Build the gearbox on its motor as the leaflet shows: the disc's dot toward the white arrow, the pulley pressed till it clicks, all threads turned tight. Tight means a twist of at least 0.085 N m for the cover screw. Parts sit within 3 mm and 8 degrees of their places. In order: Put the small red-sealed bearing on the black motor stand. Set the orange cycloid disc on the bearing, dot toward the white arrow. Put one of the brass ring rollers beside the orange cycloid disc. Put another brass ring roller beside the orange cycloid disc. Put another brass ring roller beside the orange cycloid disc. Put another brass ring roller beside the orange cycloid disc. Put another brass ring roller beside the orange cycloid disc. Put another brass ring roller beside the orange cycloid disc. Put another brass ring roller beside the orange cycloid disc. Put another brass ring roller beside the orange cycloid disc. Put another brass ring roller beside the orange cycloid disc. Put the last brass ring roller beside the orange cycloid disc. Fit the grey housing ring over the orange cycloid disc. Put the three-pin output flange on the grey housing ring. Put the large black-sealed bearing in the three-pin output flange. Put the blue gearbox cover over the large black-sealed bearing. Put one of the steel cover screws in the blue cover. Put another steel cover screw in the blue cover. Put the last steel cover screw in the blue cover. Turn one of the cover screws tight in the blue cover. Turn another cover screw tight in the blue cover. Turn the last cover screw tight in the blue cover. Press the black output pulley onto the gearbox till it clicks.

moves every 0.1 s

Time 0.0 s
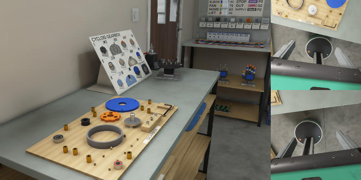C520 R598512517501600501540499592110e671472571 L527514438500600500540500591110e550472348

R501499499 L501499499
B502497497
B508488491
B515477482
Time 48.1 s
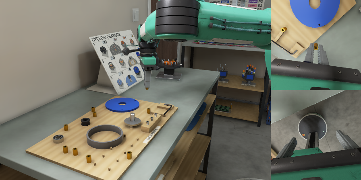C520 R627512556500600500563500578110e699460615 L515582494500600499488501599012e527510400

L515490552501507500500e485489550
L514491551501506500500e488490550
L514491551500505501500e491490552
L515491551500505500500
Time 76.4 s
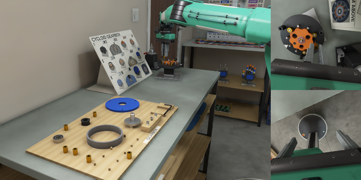C520 R627512557500600500563500578110e699459615 L546573603500600500436500577012e552509510

L501505498
L501504498
L500504499
L500504499
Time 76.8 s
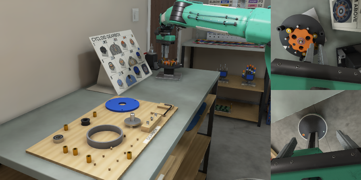C520 R627512557500600500563500578110e699459615 L546575603500600500436500577012e552510510

L500504499
L500504498
L500505498
L500505498
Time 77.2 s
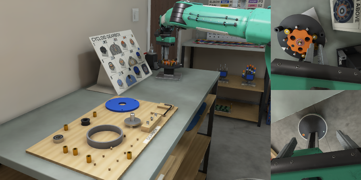C520 R627512557500600500563500578110e699459615 L546578603500600500436500577012e552512510

L500504498
L500504498
L500503498
hold
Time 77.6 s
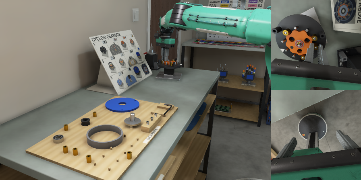C520 R627512557500600500563500578110e699459615 L546579603500600500436500577012e552513510

hold
L500500499500500500510
L500500499500500500507
hold
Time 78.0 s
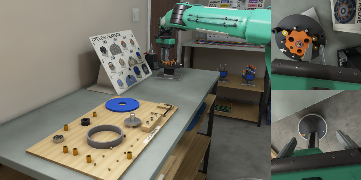C520 R627512557500600500563500578110e699459615 L546580603500600500436500577019e552513511

L501499498
L501496498
L501487498
L499480496
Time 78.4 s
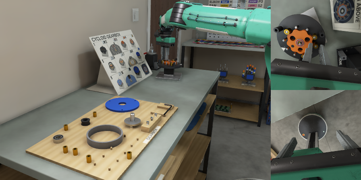C520 R627512557500600500563500578110e699459615 L546576603500600500436500577019e552512510

L496482489
L490487480500500500504
L483492467e476488472
L478496458e471489463
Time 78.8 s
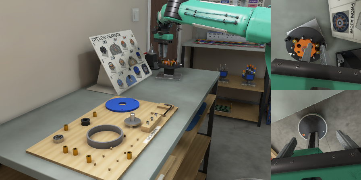C520 R627512557500600500563500578110e699459615 L540572593500600500436500577023e545506502

L475498453e470493459
L475500452e473494458
L475501452
L476502453
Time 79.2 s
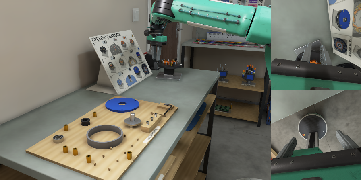C520 R627512557500600500563500578110e699460615 L529572573500600500436499577023e532502483

L475504453
L475504453
L475504453
L476503453
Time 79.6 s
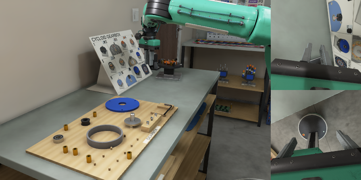C520 R627512556500600500563500578110e699460615 L518574553500600500436499577023e525503463

L476504453
L476504453e493501461
L475504453
L476504453
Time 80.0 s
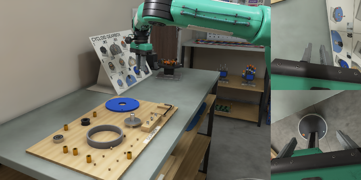C520 R627512556500600500563500578110e699459615 L507576533500600500436499577023e521503444

L476504453
L476504454
L476504454e502504464
L476504454e503504467
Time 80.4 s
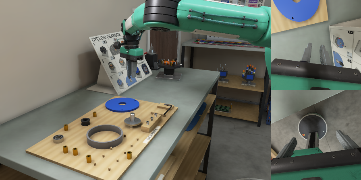C520 R627512556500600500563500578110e699460615 L496579513500600500436499577023e521505426

L476503454e504505468
L476503454e505506469
L476504453e506506470
L476504453e507506471
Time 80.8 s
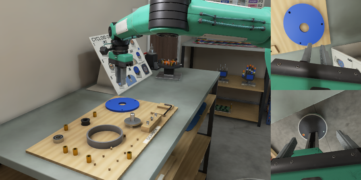C520 R627512556500600500563500578110e699460615 L485581493500600500436500577023e524508411

L476504454e507505475
L476504455
L477503456
L479503458
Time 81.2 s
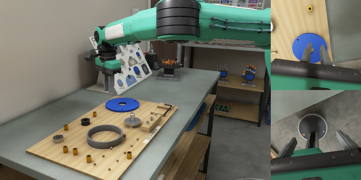C520 R627512556500600500563500578110e699460615 L474583473500600500436499577023e528510399

L482504464
L484504469
L486506473
L488508476
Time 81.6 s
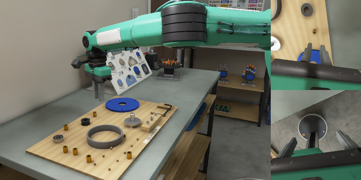C520 R627512556500600500563500578110e699460615 L467586460500600500436500577023e530513393

L490512479
L492514484
L496513491
L500508497
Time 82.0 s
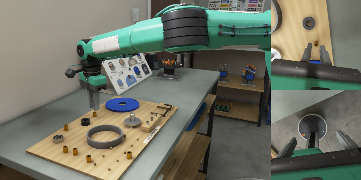C520 R627512556500600500563500578110e699460615 L464592454500600500436500577023e531515392

hold
L502499500
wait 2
L501499500
hold
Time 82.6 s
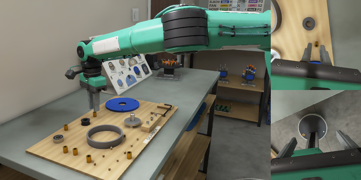C520 R627512556500600500563500578110e699460615 L464592454500600500436500577023e531516392

L502499502
hold
L502498502
hold
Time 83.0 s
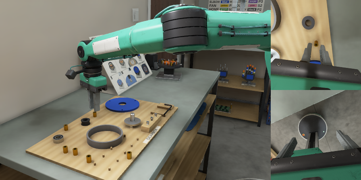C520 R627512556500600500563500578110e699460615 L464592455500600500436500577023e531516392

L501498500
Le499496503
hold
hold
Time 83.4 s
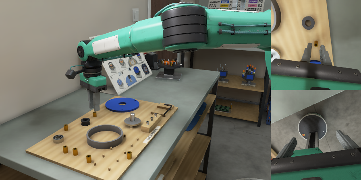C520 R627512556500600500563500578110e699460615 L464592455500600500436500577023e530514393

L501504501
L501508501
L501509501
L501508501
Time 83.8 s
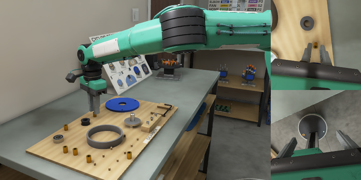C520 R627512556500600500563500578110e699460615 L464596455500600500436500577023e530515393

hold
hold
hold
L501499500500500500477
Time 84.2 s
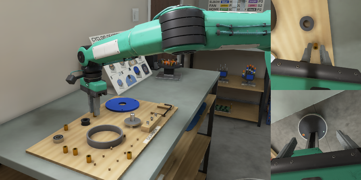C520 R627512556500600500563500578110e699460615 L464597455500600500436500577021e530516394

hold
hold
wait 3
L502489500
L502480501
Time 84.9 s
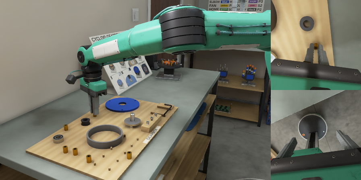C520 R627512556500600500563500578110e699460615 L464596455500600500436500577012e530516393

L503475503
L507477508
L516480520
L525484533
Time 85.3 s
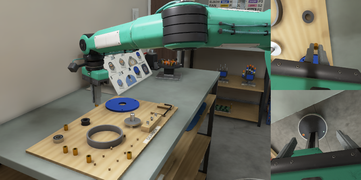C520 R627512556500600500563500578110e699460615 L467586459500600500436500577012e530513393

L530487540e494492514
L532491543e492491519
L532492542
L531493542
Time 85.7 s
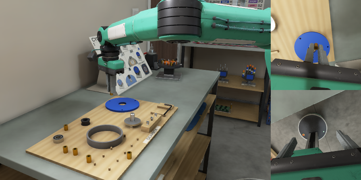C520 R627512556500600500563500578110e699460615 L480582477499600500436500577012e528510399

L531493542
L532493542
L532493541e492492529
L532492543e492490533
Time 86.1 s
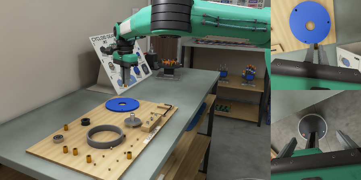C520 R627512556500600500563500578110e699460615 L493580496500600500436500577012e525507409

L531492542e493492533
L532492542e494493534
L532492542
L532492543
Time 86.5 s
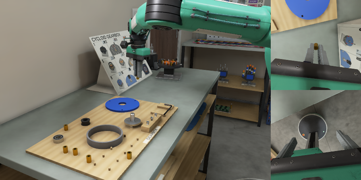C520 R627512556500600500563500578110e699460615 L506577514500600500436500577012e522504423

L531493542
L531493542
L532493542e501494543
L532493541e503493542
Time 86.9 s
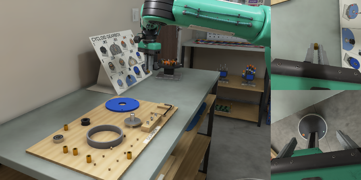C520 R627512556500600500563500578110e699460615 L520574532500600500436500577012e522501441

L531492541e505494543
L531493542e507497545
L531493542e509498544
L531493541e511499544
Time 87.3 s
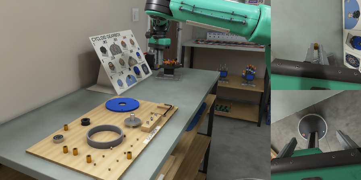C520 R627512556500600500563500578110e699460615 L533572551500600500436500577012e525499459

L531493541e514497544
L531493541
L531493542
L531494541
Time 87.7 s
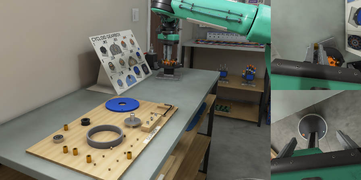C520 R627512556500600500563500578110e699460615 L547569569500600499436501577012e531498478

L529496539
L526499534
L520504526
L514508517
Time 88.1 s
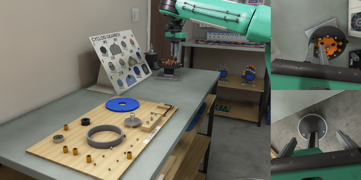C520 R627512557500600500563500578110e699460615 L558569584500600499436501577012e540500494

L507509508
L501507501
hold
L500500498
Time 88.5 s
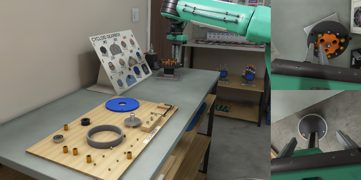C520 R627512557500600500563500578110e699460615 L559572587500600500436500577012e541502496

hold
hold
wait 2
L500499497
hold
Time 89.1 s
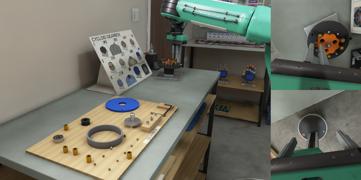C520 R627512557500600500563500578110e699460615 L559572587500600500436500577012e541502496

hold
L500499498
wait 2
L500501498
L500503498
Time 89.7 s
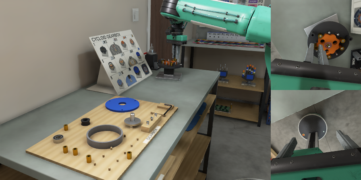C520 R627512557500600500563500578110e699460615 L559573586500600500436500577012e541502496

L500505498
L500505498
L501505498
L501504498
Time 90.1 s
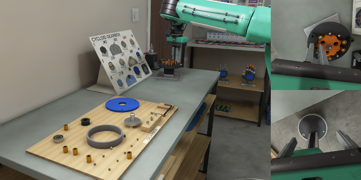C520 R627512557500600500563500578110e699460615 L559575586500600500436500577012e540504496

L500505498
L500505498
L500505498
L500504498
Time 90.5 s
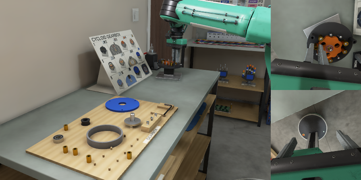C520 R627512557500600500563500578110e699460615 L559578586500600500436500577012e540505496

L500504498
L500504498
L500503498
hold
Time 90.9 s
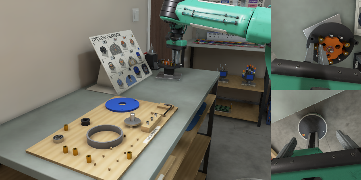C520 R627512557500600500563500578110e699460615 L559579586500600500436500577012e540506496

hold
L500499499
hold
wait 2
L500499498501500500510
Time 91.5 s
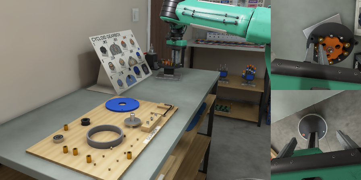C520 R627512557500600500563500578110e699460615 L559579586500600500436500577012e540506496

L500499498501500500507
L500499498500500500500
hold
L501496499
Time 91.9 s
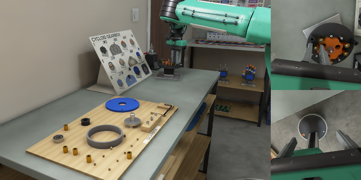C520 R627512557500600500563500578110e699460615 L559579586500600500436500577019e540506496

L501487499
L499481496
L494482490
L487487481500500500504
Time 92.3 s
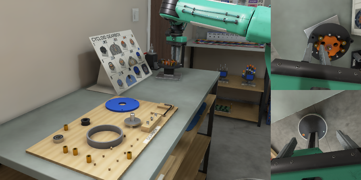C520 R627512557500600500563500578110e699460615 L558573585500600500436500577019e539503494

L478493469500498500500
L471497459
L469499456500498500500
L469501455500498500500
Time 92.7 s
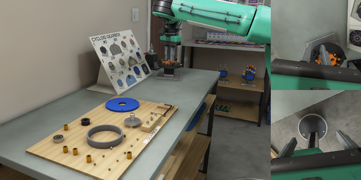C520 R627512556500600500563500578110e699460615 L547572569500600501434499575023e531501478

L469502455499497500500e484498458
L470503456499497500500
L470503457500496500500
L469503457500496500500
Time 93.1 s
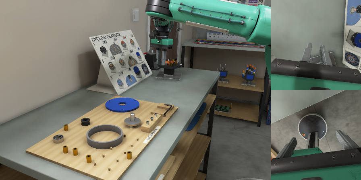C520 R627512557500600500563500578110e699460615 L533573551500600501430499572023e524501459

L469503456499497500500
L470503456499497500500e495502461
L469503456500497500500e497501459
L470503457500498500500
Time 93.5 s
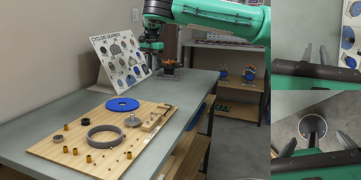C520 R627512556500600500563500578110e699460615 L519575532500600500427500568023e522501440

L470504456500497500500
L470504456500497500500
L470503457499497500500
L470503457499497500500
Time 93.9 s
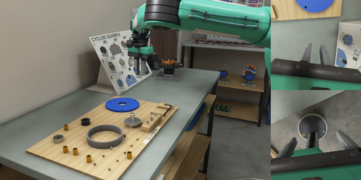C520 R627512556500600500563500578110e699460615 L506577513500600500424500565023e522505422

L470503457500497500500e505504469
L469503457500498500500
L469503457500498500500
L470504456499497500500
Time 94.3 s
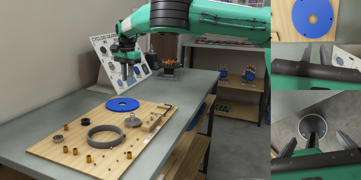C520 R627512556500600500563500578110e699460615 L492579495500600501422500563023e525507408

L470503457499497501500
L471502458500497501500e507503480
L470502458500497500500
L470502457500497500500
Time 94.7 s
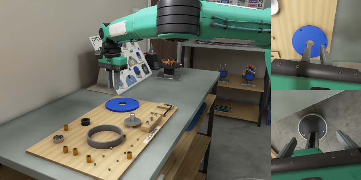C520 R627512556500600500563500578110e699460615 L478580476500600500419500559023e528509398

L470503456500497501500
L470503457500497501500
L470503458
L471502458499497500500e501503497
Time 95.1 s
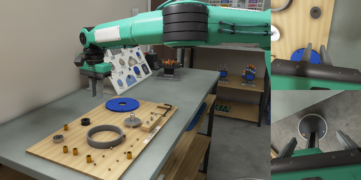C520 R627512556500600500563500578110e699460615 L464582457500600501417500556023e531513392

L472502459499496500500e500501500
L474503462499496501500e499501502
L478503468500497501500
L481502473500498501500
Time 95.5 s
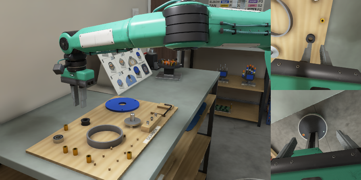C520 R627512556500600500563500578110e699460615 L453584441500600500414500551023e531513392

L483505475
L484508477
L487512480
L491513486
